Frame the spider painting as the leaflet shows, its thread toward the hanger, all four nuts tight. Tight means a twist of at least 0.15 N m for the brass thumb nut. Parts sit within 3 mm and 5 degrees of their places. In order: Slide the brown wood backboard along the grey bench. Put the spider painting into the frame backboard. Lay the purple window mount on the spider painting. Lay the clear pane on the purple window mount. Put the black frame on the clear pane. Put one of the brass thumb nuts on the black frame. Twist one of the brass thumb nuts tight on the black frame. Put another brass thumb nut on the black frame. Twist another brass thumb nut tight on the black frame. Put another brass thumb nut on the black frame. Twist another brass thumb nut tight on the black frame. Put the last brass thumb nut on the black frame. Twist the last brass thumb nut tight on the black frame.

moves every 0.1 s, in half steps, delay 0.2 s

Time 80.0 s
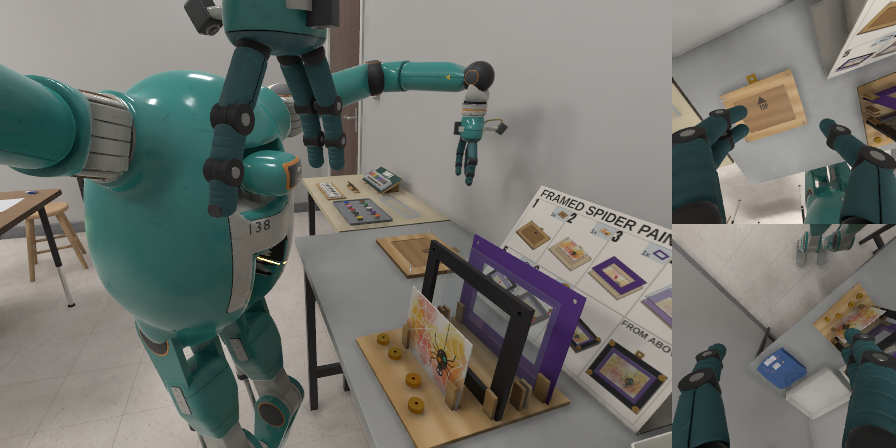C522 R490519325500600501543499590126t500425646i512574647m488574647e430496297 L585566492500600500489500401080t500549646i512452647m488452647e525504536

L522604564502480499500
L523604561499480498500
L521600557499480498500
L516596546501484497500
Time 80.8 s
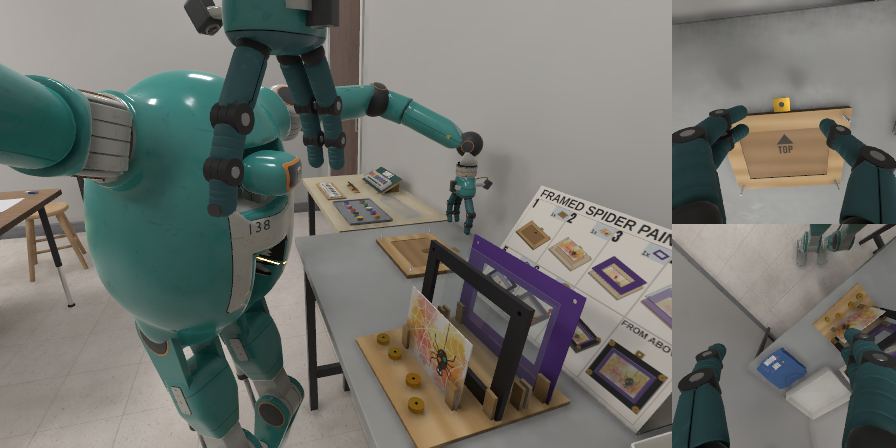C522 R490519325500600500543499590126t500425646i512574647m488574647e430496297 L592608514500600501513501401080t500549646i512452647m488452647e528519535

L498526501
L500512500
L500504500
hold
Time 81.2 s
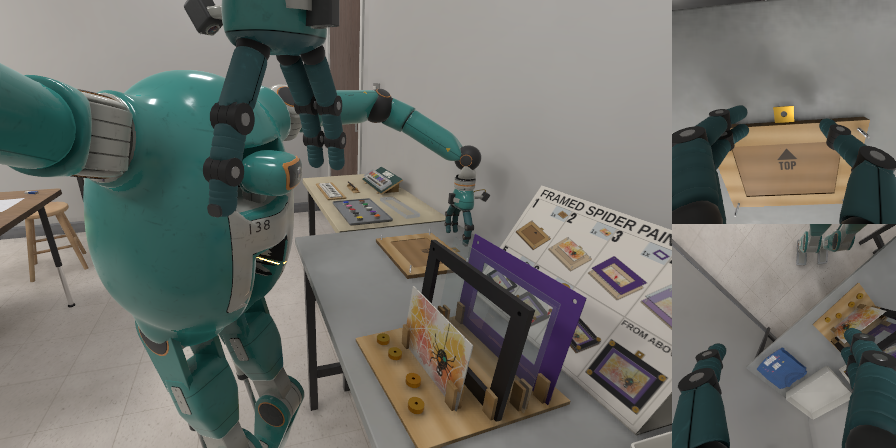C522 R490519325500600500543499590126t500425646i512574647m488574647e430496297 L592614514501600501513501401080t500549646i512452647m488452647e529522534

hold
L500506500
L500514500
L502524499
L502530499
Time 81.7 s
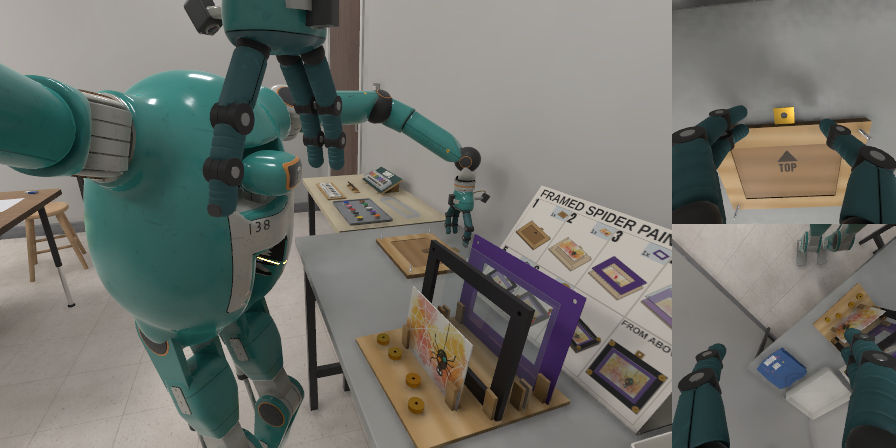C522 R490519325500600500543499590126t500425646i512574647m488574647e430496297 L592616514501600501513501401080t500549646i512452647m488452647e530523533

L500532500
L496528498500498500500
L489518497
L481508495500500500500
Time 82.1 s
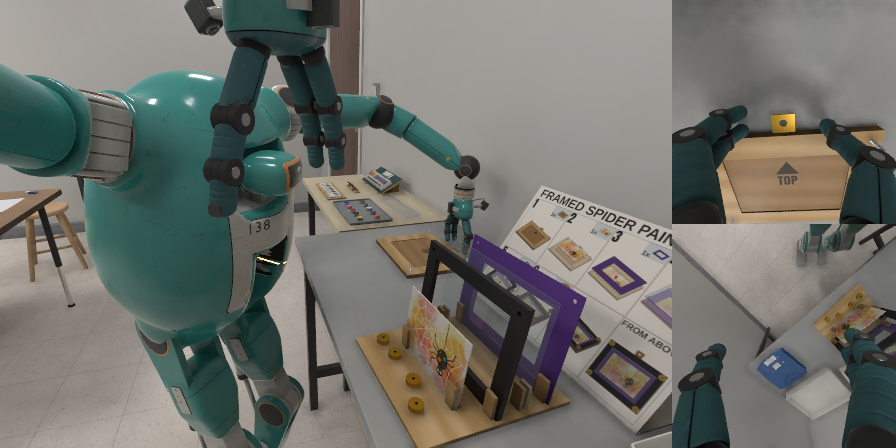C522 R490519325500600500543499590126t500425646i512574647m488574647e430496297 L592622514500600501514501401080t500549646i512452647m488452647e531527532

L475502494
L473500493
L470500493
L470500493
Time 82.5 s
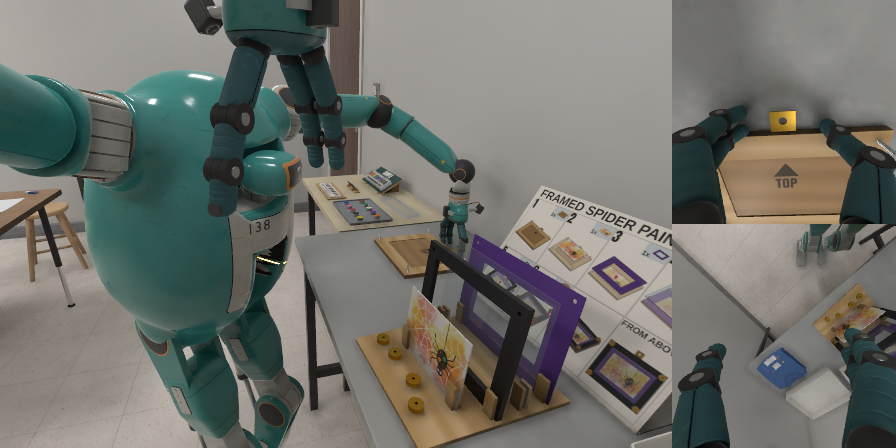C522 R490519325500600500543499590126t500425646i512574647m488574647e430496297 L588623512501600502514502401080t500549646i512452647m488452647e529525534

L471500494
L474500495
L478500495
L485500495
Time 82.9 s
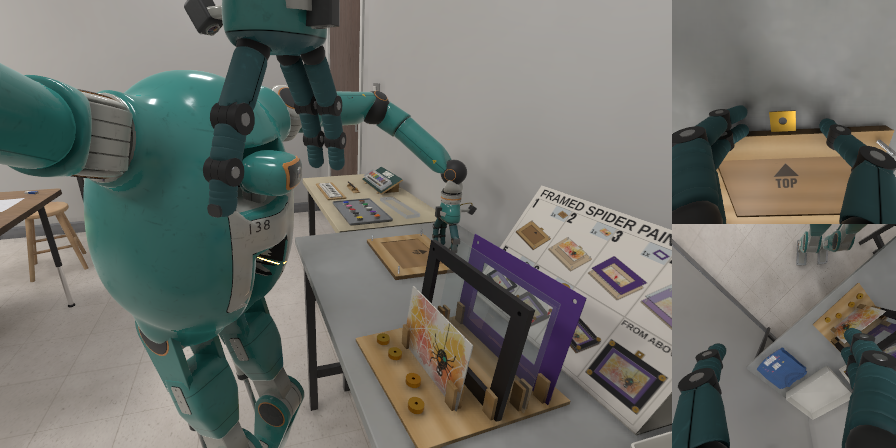C522 R490519325500600500543499590126t500425646i512574647m488574647e430496297 L582623511501600502514502401080t500549646i512452647m488452647e527522537

hold
hold
hold
L500494500
L501486502
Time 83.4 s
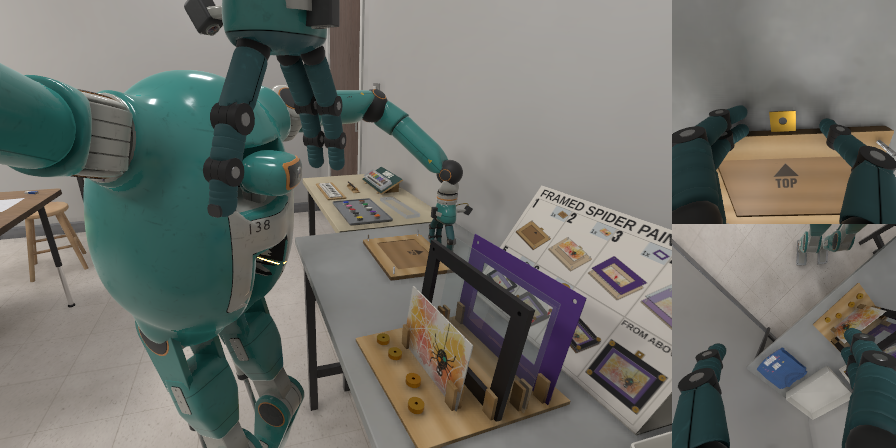C522 R490519325500600500543499590126t500425646i512574647m488574647e430496297 L580623510501600502514502401080t500549646i512452647m488452647e526522537

L503470501t500500499
L501454497t500495500i500504500m500504500
L491438485500494500500t500487500i500512500m500512500
L482428466500488500500t500489500i500512500m500512500
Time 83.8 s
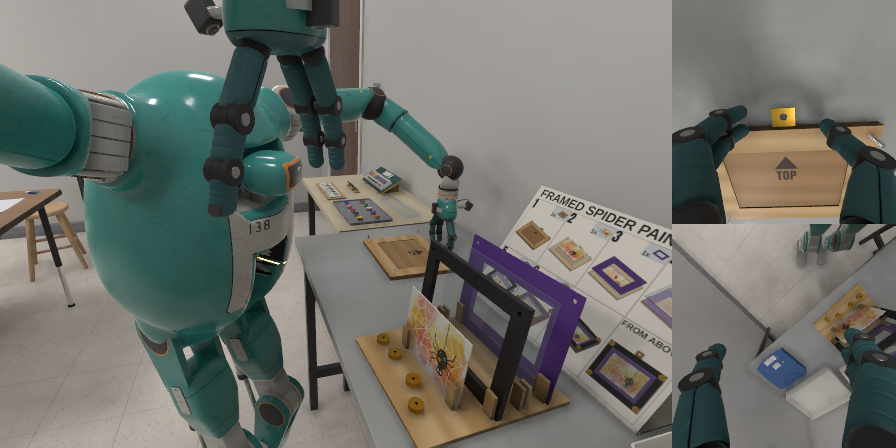C522 R490519325500600500543499590126t500425646i512574647m488574647e430496297 L580617510501600502514502401079t500548645i512453647m488452647e525519539

L474428441502478499500t500491500i500512500m500512500
L468432417501468497500t500489500i500512500m500512500
L464436398500460496500t500489500i500512500m500512500
L462440387500454496500t500488500i500512500m500512500e520484479
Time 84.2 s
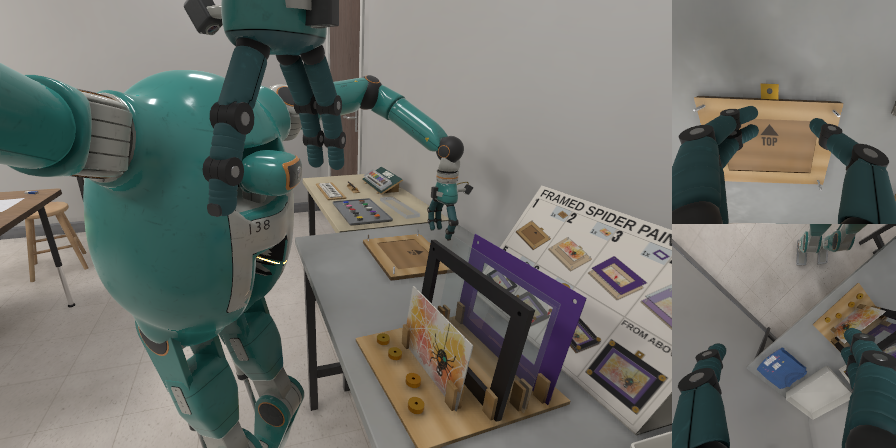C522 R490519325500600500543500590126t500425646i512574647m488574647e430496297 L575602498502600502529502404051t500535646i512467647m488467647e523512540

L462442383500452496500t500497500i500502500m500502500
L462442383500454496500t500489497i500508498m500508498
L462442383499454494500t500498500i500501500m500501500
L461442381499452494500t500490497i500508498m500508498
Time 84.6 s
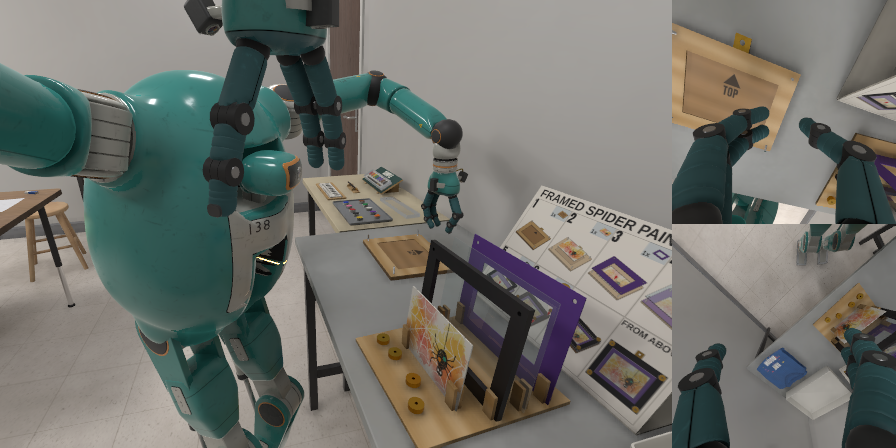C522 R490519325500600500543500590126t500425646i512574647m488574647e430496297 L567589474506600504559499419032t500525645i512476646m488476646e529510533

L462442383499452494500t500500501i500501501m500501501
L462442383498452492500t500495499i500504499m500504499
L462444383496452493500t500489496i500509497m500509497e548490403
L460448384496454493500t500502502i500500501m500500501
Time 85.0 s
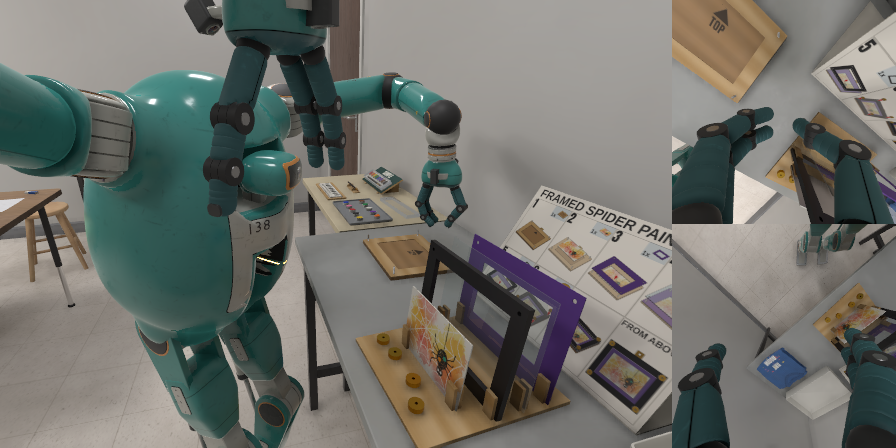C522 R490519325500600500543500590126t500425646i512574647m488574647e430496297 L559577448511599505583494445021t500519644i512480646m488480646e540511518

L461458386496454493500t500506503
L462470383496454493500t500508503i500495502m500495502
L462484383495454491500
L462496383495452491500
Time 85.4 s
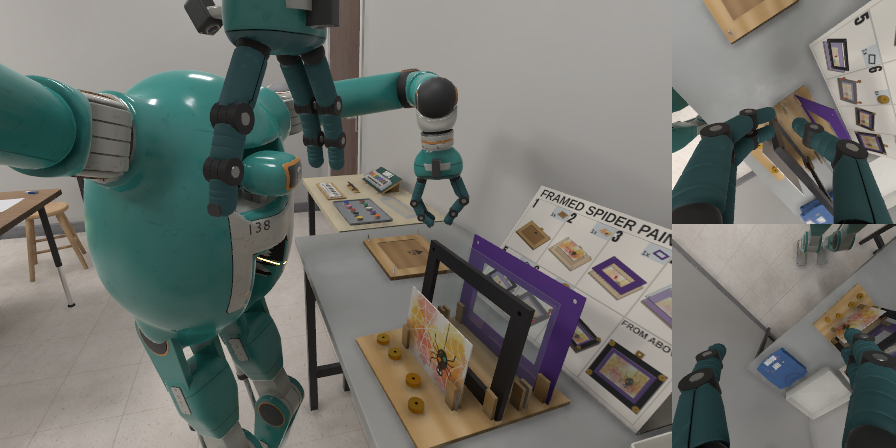C522 R490519325500600500543500590126t500425646i512574647m488574647e430496297 L551567423514599507596488476022t500520646i512481647m488481647e548509493

L462502383493452492500
L461506386492454491500e484498378
L464512395492460491500
L475524412493466492500
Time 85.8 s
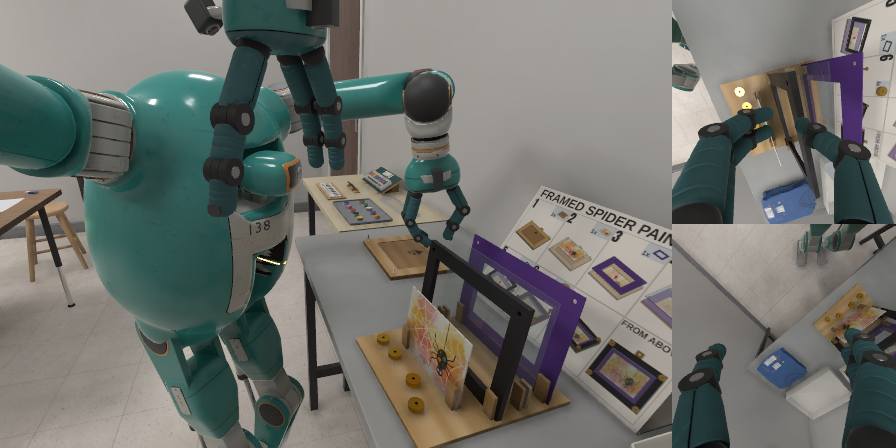C522 R490519325500600500543500590126t500425646i512574647m488574647e430496297 L543567398518598509598481511023t500521646i512480646m488480646e547509465

L489544439495474496500
L500560465496484498500
L510566489
L513564502
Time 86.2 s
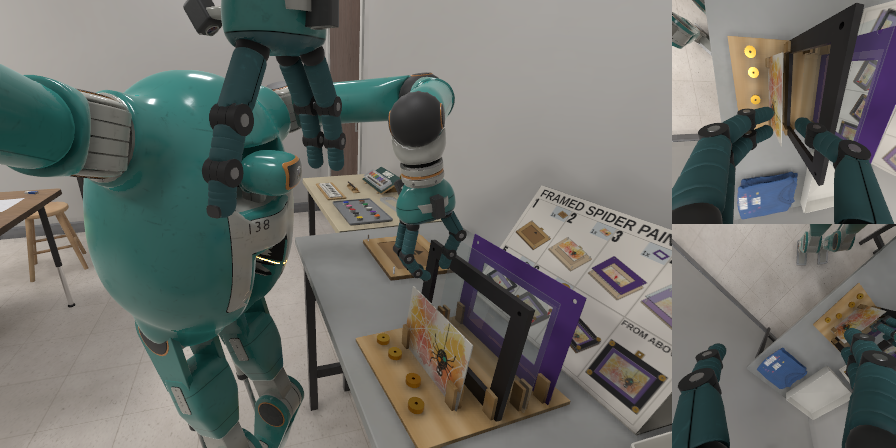C522 R490519325500600500543500590126t500425646i512574647m488574647e430496297 L540576384521597510593478530023t500521645i512480646m488480646e543514450

L509550504499500498500
L505532501
L503514501
hold
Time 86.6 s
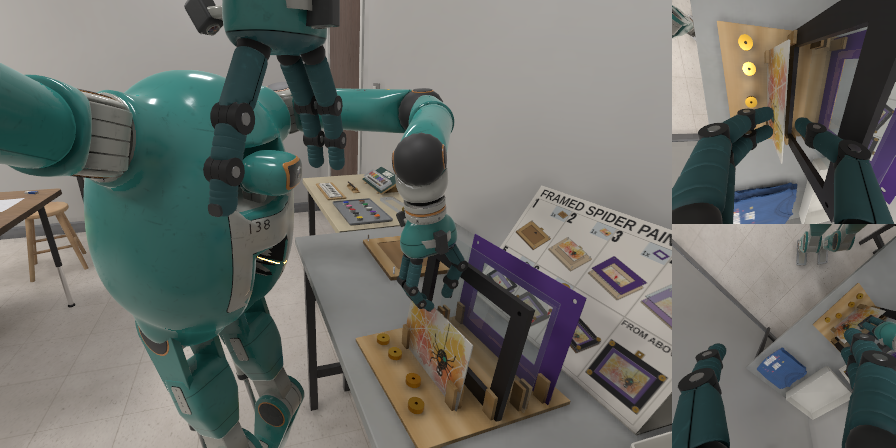C522 R490519325500600500543500590126t500425646i512574647m488574647e430496297 L542587384521597509592477531023t500521645i512480646m488480646e543520450

hold
hold
L503504501498500501500
L505510501
L508516502498500501500
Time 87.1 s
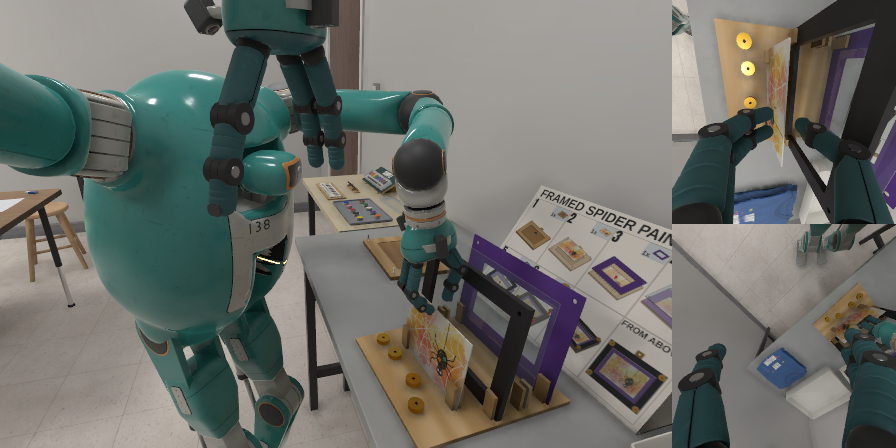C522 R490519325500600500543499590126t500425646i512574647m488574647e430496297 L542587384521597509592477531023t500521645i512480646m488480646e544520451

L510522501497500502500
L505528501
L501528502
L497522499
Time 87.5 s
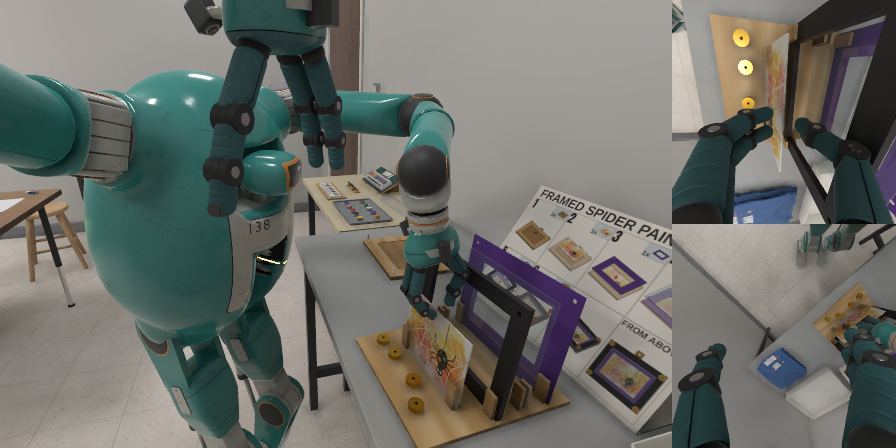C522 R490519325500600500543499590126t500425646i512574647m488574647e430496297 L544591384520598507592479532023t500521645i512480646m488480646e544523452

L499516498
hold
L500502500
Lt500496500i500504500m500504500
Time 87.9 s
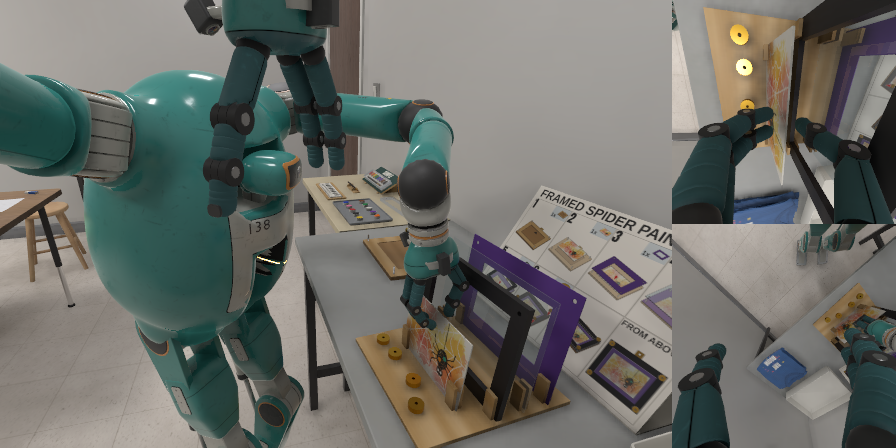C522 R490519325500600500543499590126t500425646i512574647m488574647e430496297 L544596384520598507592479532023t500521646i512480646m488480646e544525452

Lt500495500i500505500m500505500
Lt500495500
Lt500495500i500505500m500505500
Lt500495500i500505500m500505500
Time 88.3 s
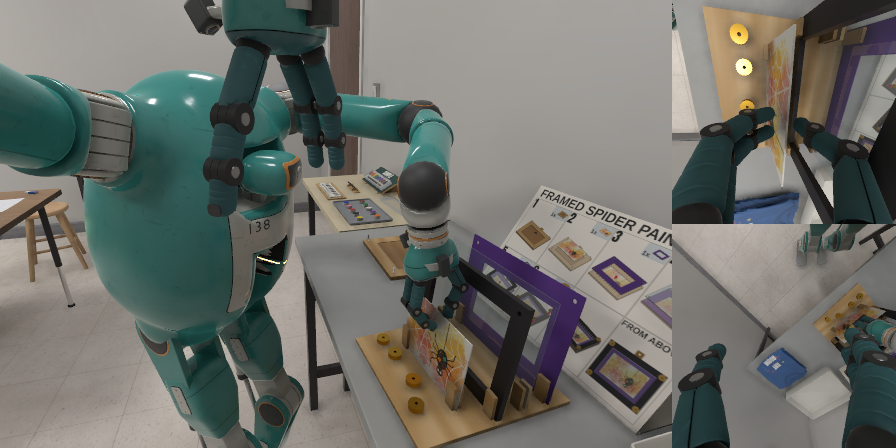C522 R490519325500600500543499590126t500425646i512574647m488574647e430496297 L544596384520598507592479532016t500517645i512484646m488484646e544525452

Lt500495500i500505500m500505500
Lt500495500i500505500m500505500
Lt500495500i500505500m500505500
Lt500495500i500505500m500505500
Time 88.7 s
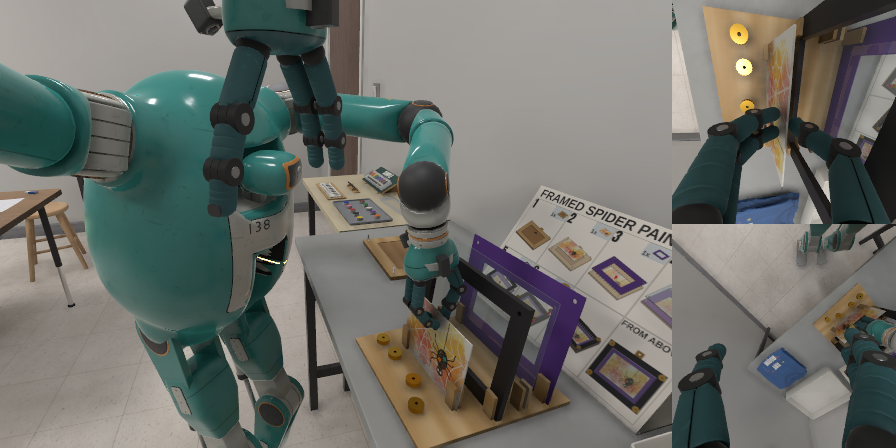C522 R490519325500600500543499590126t500425646i512574647m488574647e430496297 L544596384520598507592479532005t500511645i512489647m488489647e544525452

Lt500500499i500502500m500502500
Lt500496498i500503499m500503499
Lt500492496i500506497m500506497
Lt500488495i500508496m500508496
Lt500489495
Li500508496
hold
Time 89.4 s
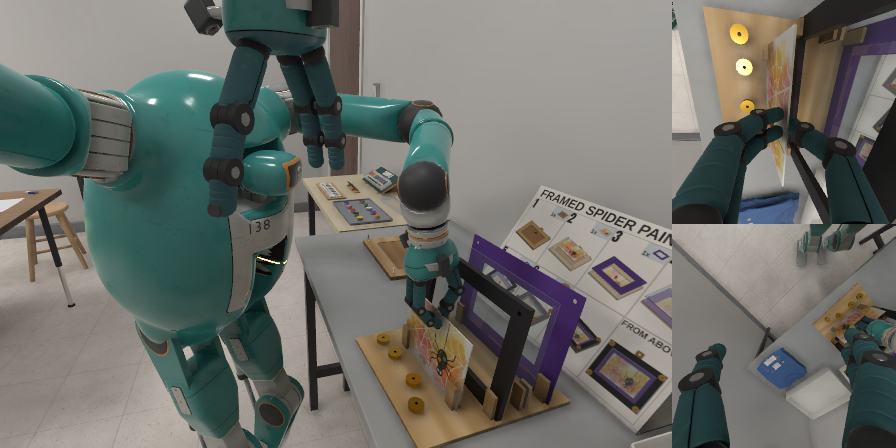C522 R490519325500600500543499590126t500425646i512574647m488574647e430496297 L544596384520598507592479532000t500508645i512492646m488492646e544525452

Lm500508497
hold
L500496500
L500492500
L497482499
L492472498
L481458495
L474450495
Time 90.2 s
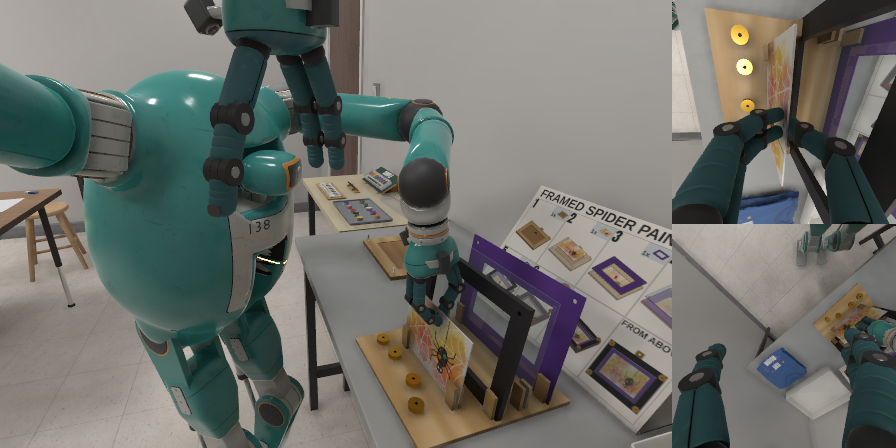C522 R490519325500600500543499590126t500425646i512574647m488574647e430496297 L543593384520598507592479532000t500508645i512493646m488492647e544523452

L466448506
L462454526
L461464552
L462476577
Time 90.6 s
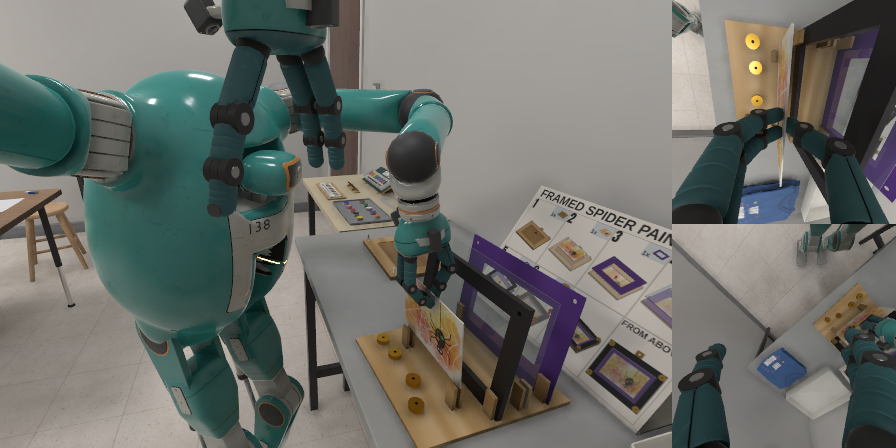C522 R490519325500600500543499590126t500425646i512574647m488574647e430496297 L537582385520598507592479532000t500507645i512493646m488492647e544517453

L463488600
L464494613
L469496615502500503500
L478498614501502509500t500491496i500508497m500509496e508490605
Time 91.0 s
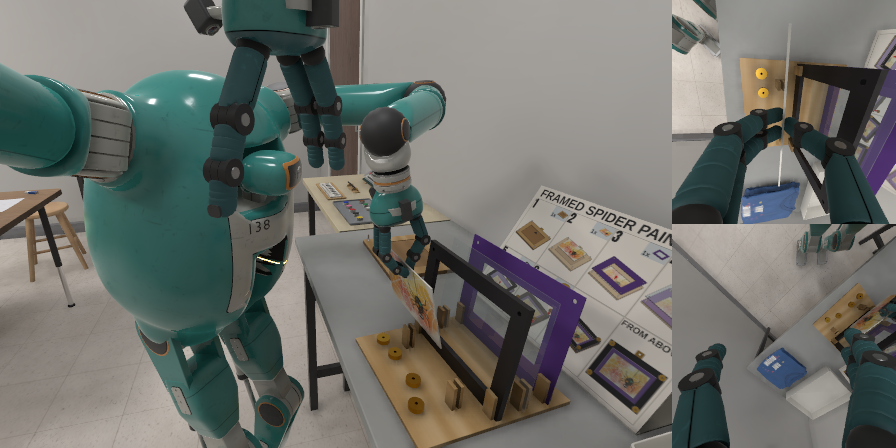C522 R490519325500600501543499590126t500425646i512574647m488574647e430496297 L529578402521598506592478532000t500507645i512493646m488492647e548515468

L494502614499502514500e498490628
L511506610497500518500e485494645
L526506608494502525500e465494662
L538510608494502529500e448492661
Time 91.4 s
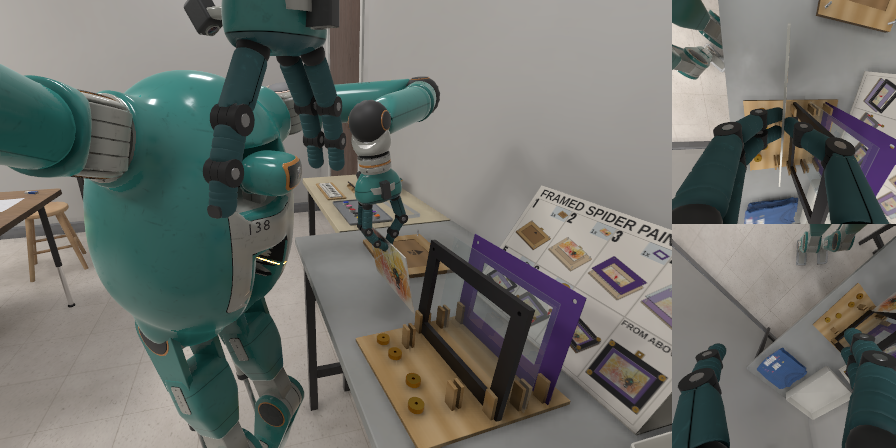C522 R490519325500600501543499590126t500425646i512574647m488574647e430496297 L525578427514599505594485531000t500507645i512492646m488492647e548513495

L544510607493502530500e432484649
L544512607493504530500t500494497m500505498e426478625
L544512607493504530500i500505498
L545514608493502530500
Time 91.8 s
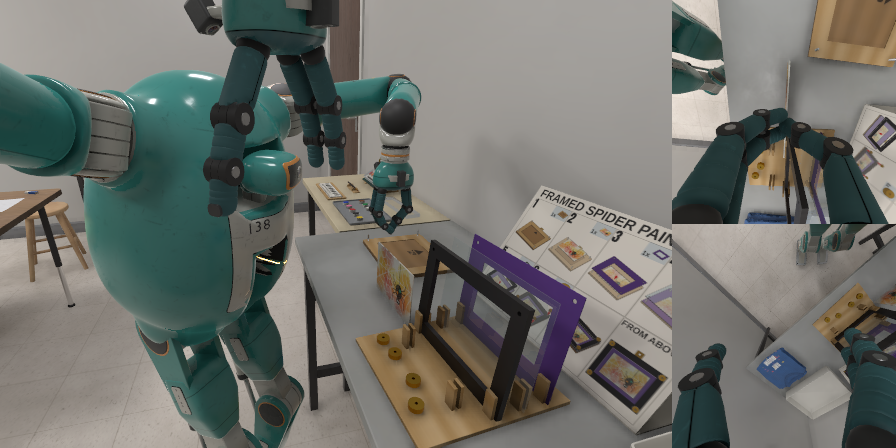C522 R490519325500600501543499590126t500425646i512574647m488574647e430496297 L532580450493600499595507530000t500503643i512496645m488496645e534510526

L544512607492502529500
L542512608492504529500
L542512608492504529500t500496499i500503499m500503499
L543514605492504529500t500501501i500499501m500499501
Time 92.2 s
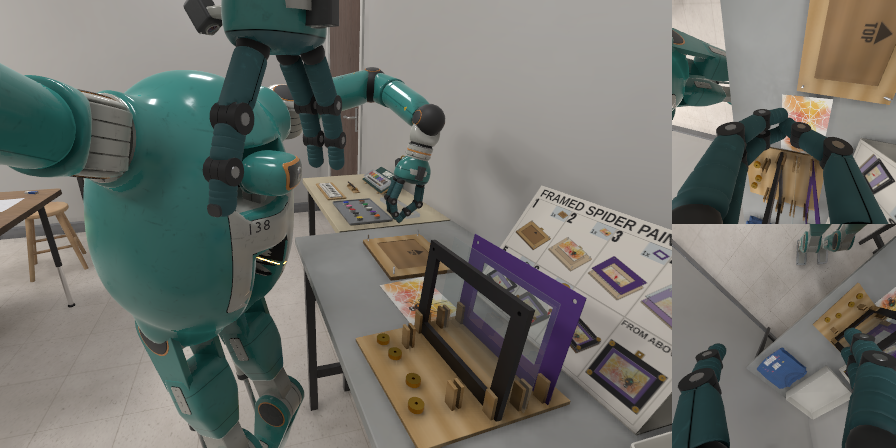C522 R490519325500600500543499590126t500425646i512574647m488574647e430496297 L541582473471595493591530527000t500503643i512496645m488496645e521506540

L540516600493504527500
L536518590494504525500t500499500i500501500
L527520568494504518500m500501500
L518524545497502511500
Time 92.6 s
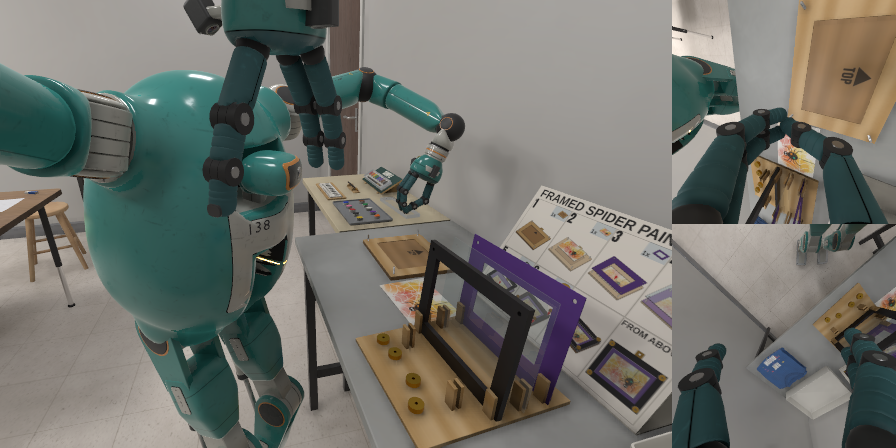C522 R490519325500600500543499590126t500425646i512574647m488574647e430496297 L549585495451586488583551522000t500505644i512495646m488495646e520509541

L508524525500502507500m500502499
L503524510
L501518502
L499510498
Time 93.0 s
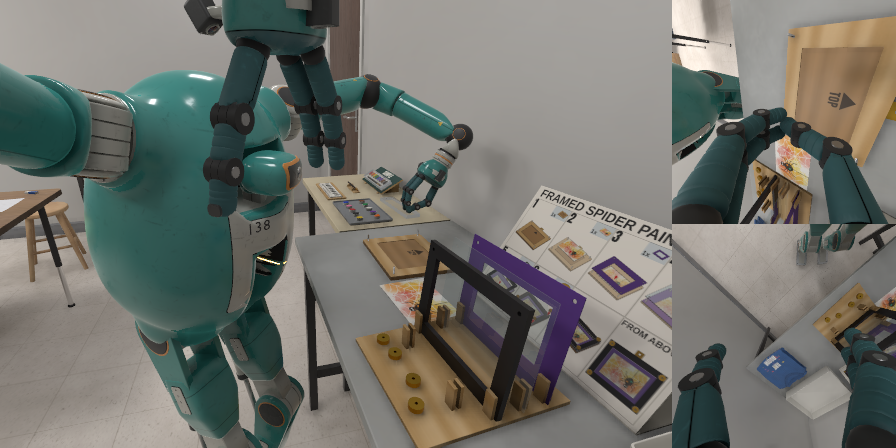C522 R490519325500600500543499590126t500425646i512574647m488574647e430496297 L552589504444581486579558520000t500504645i512495646m488495646e523513540

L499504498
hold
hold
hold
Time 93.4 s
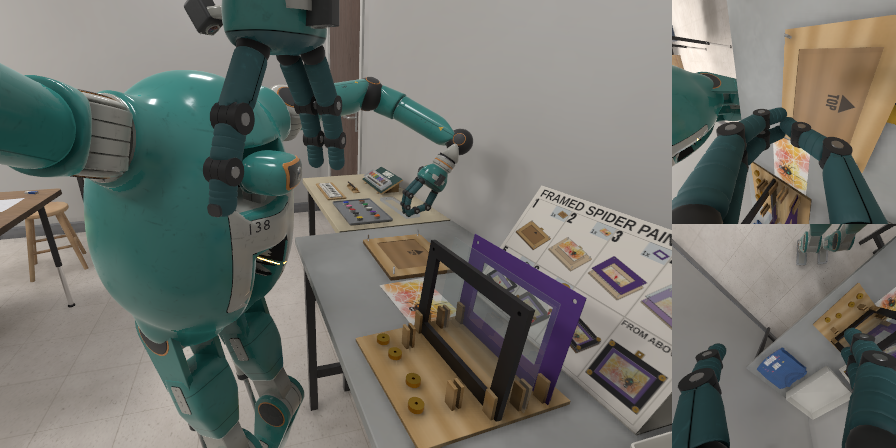C522 R490519325500600500543499590126t500425646i512574647m488574647e430496297 L552591504444582487579558520000t500504645i512495646m488495646e523514540

L502502492497504495500t500502500i500498500m500498500
L506504482493512492500t500516502i500485502m500485502
L510506466487526487500t500526502i500471501m500471501e510494489
L515510451483536480500t500529501i500475501m500475501e512498488
L517512440480546475500t500524499i500478499m500478499
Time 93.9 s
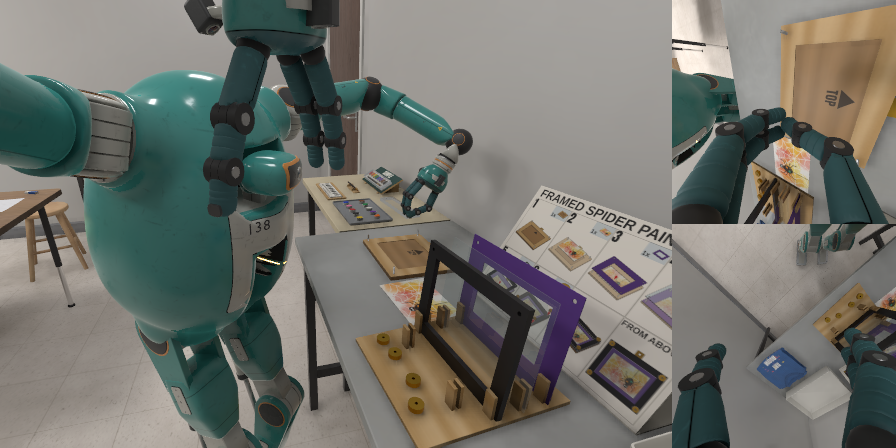C522 R490519325500600500543500590126t500425646i512574647m488574647e430496297 L553592501446583487582555512007t500512646i512488647m488488647e524513539

L516516434479552473500i500487499m500487499
L519514432480554470500
L521514431481556472500
L518514430484558474500
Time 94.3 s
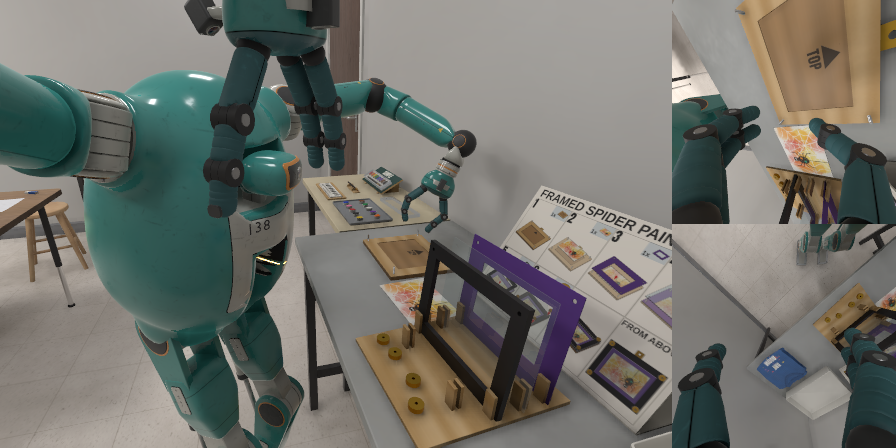C522 R490519325500600500543500590126t500425646i512574647m488574647e430496297 L557595488459591491589538474061t500540646i512462647m488462647e527515536

L518514430487558475500
L521514431489558474500
L521514431492558475500
L519514432494558475500
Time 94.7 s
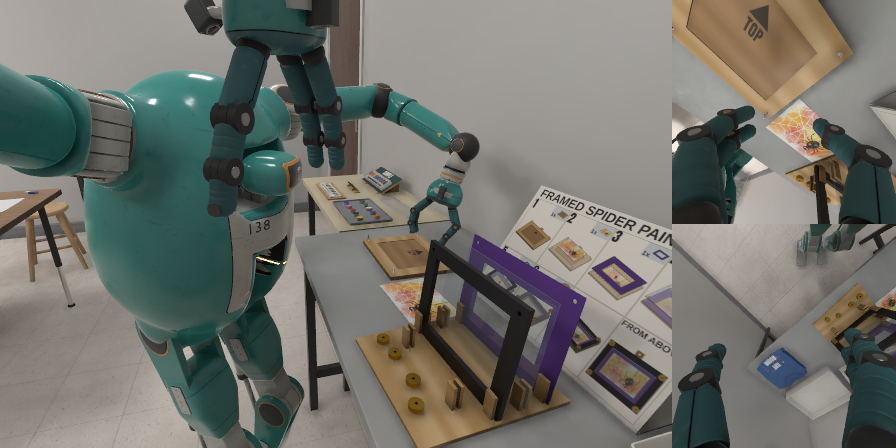C522 R490519325500600500543500590126t500425646i512574647m488574647e430496297 L561599474474596496574517435064t500541645i512460647m488460647e533520529

L518516430497560476500
L517518436498556478500e527514456
L515520444500550481500
L511524460501536486500
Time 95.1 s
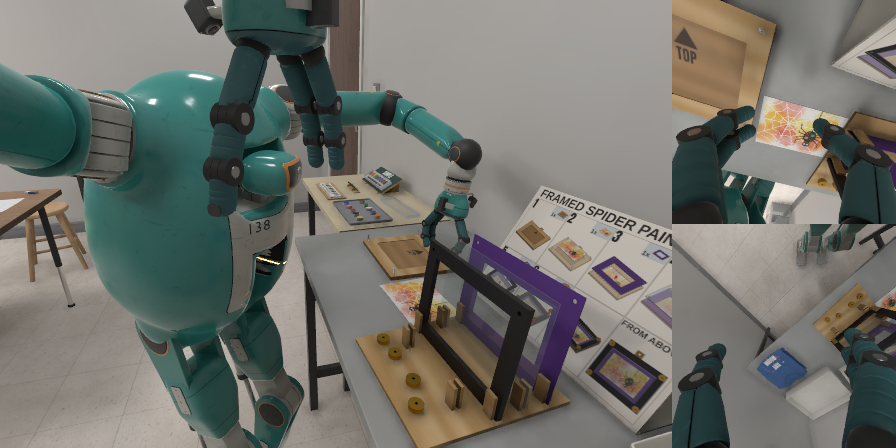C522 R490519325500600500543500590126t500425646i512574647m488574647e430496297 L566602459490600500540504408064t500541645i512460647m488460647e539524520

L507530473501524490500
L503538486
L501542495499504498500
L501542502
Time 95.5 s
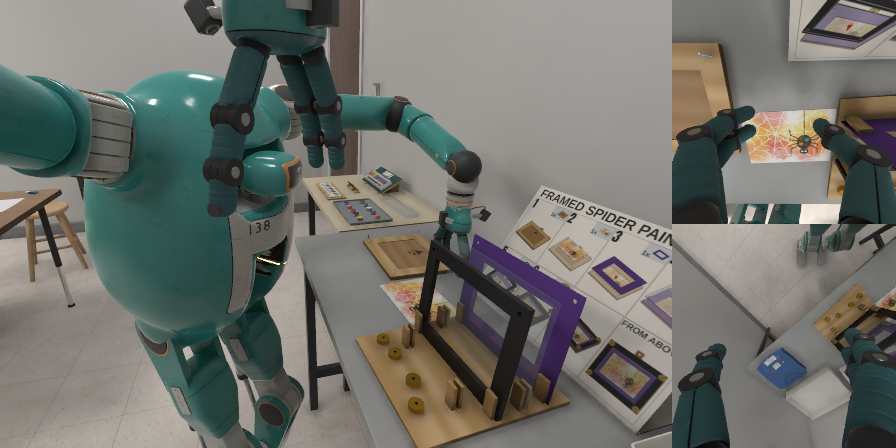C522 R490519325500600500543500590126t500425646i512574647m488574647e430496297 L569608451500600502517502401064t500541645i512460647m488460647e542528514

L498540501500500500500
L498536501
L500532500
L500524500
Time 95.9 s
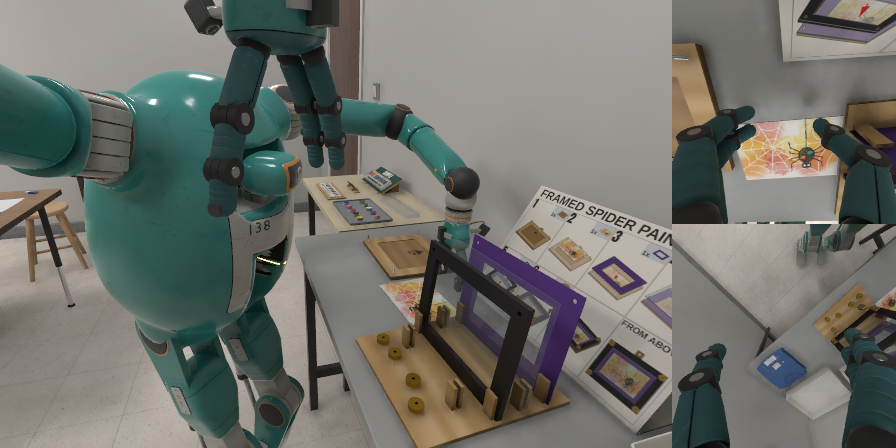C522 R490519325500600500543499590126t500425646i512574647m488574647e430496297 L569617451500600502516502401064t500541645i512460647m488460647e542532513

L500514500
L500506500
hold
hold
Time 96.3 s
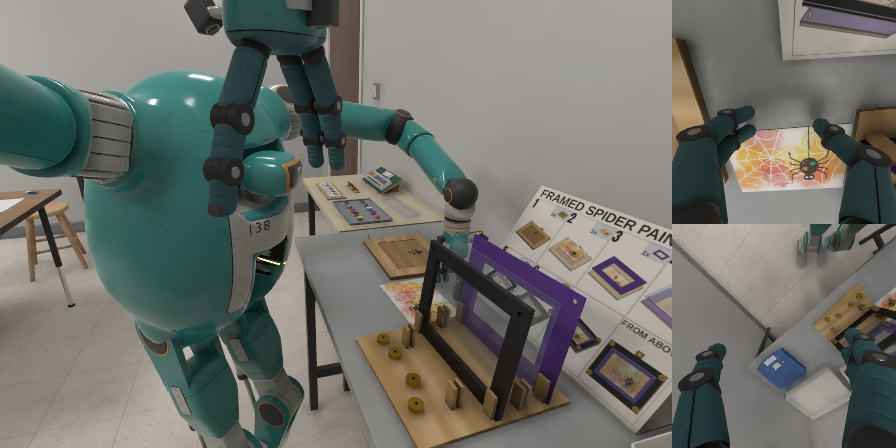C522 R490519325500600500543499590126t500425646i512574647m488574647e430496297 L569621451500600502516502401064t500541645i512460647m488460647e542534512

hold
L500502500502500496500
L497508499504500488500
L496510498504500488500
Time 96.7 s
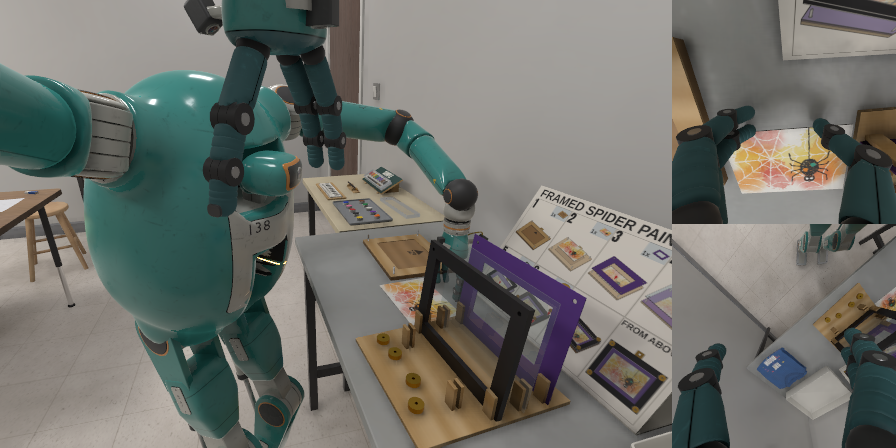C522 R490519325500600500543499590126t500425646i512574647m488574647e430496297 L569622451501600503516503401064t500541645i512460647m488460647e542535512

L498508497
L499504498
L500504500
L500504500
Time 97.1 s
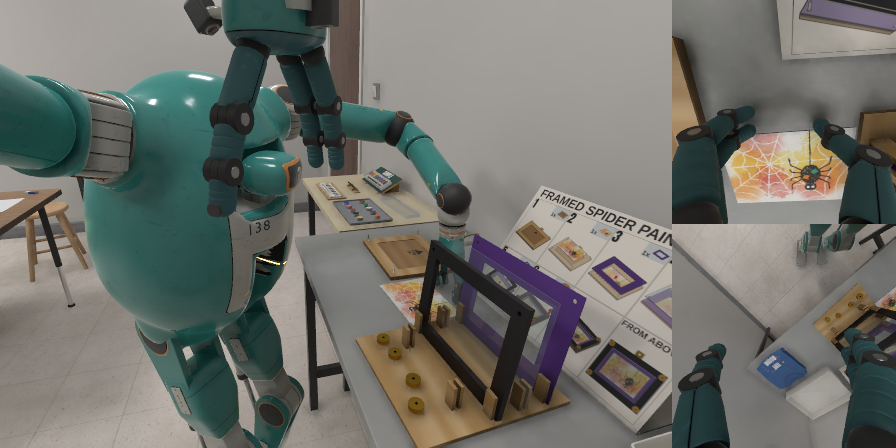C522 R490519325500600500543499590126t500425646i512574647m488574647e430496297 L569623451506600505517504401064t500541645i512460647m488460647e542535511

L500504500
L500504500
L497504499
L492504498
L485504498
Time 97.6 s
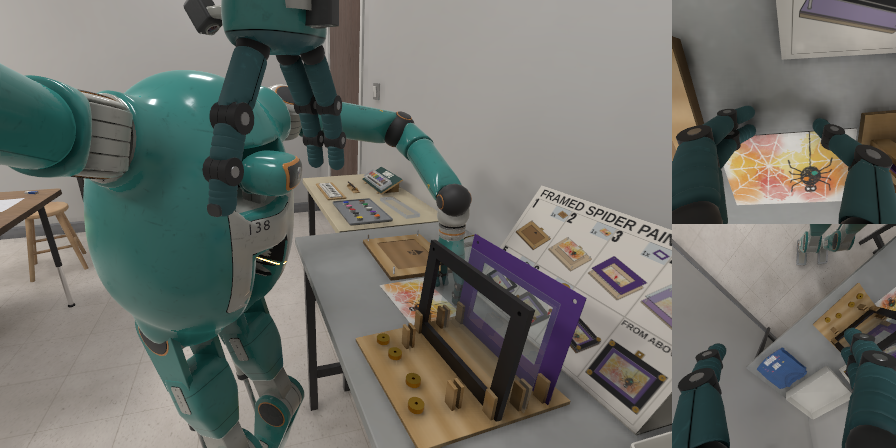C522 R490519325500600500543499590126t500425646i512574647m488574647e430496297 L569624451507600505517504401064t500541645i512460647m488460647e542536511

L476504496
L467504492
L459506490
L453506489500502500500
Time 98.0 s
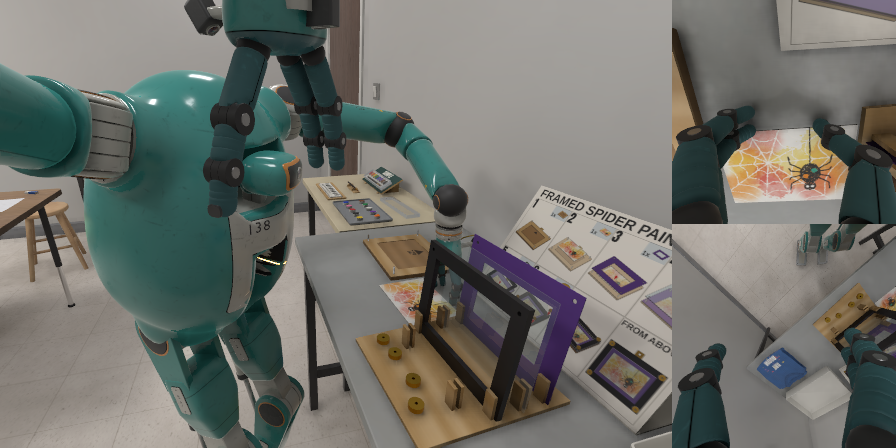C522 R490519325500600500543499590126t500425646i512574647m488574647e430496297 L565624450507600505517503401064t500541645i512460647m488460647e542536512

L449506489t500500501
L449506489501502502500
L446506488
L447508490
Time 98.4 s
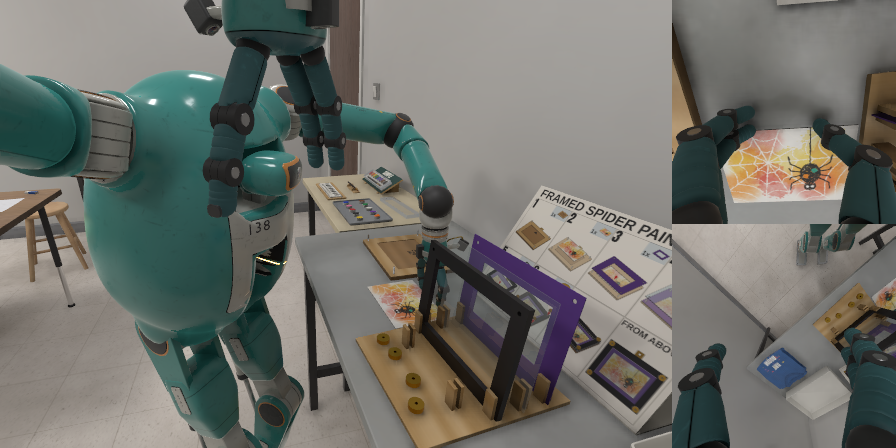C522 R490519325500600500543499590126t500425646i512574647m488574647e430496297 L556624447507600504516503401064t500541645i512460647m488460646e541537512

L447508490503502501500
L447508490
L446508488
L446508488502502503500
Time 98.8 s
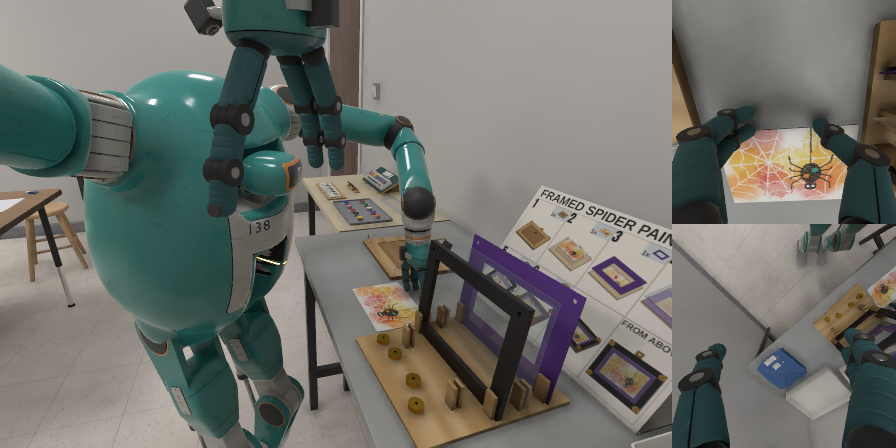C522 R490519325500600500543499590126t500425646i512574647m488574647e430496297 L546624444508600504515503401064t500541646i512460647m488460646e541539511

L447508490t500501500
L447506490503504501500
L447506490
L449506489
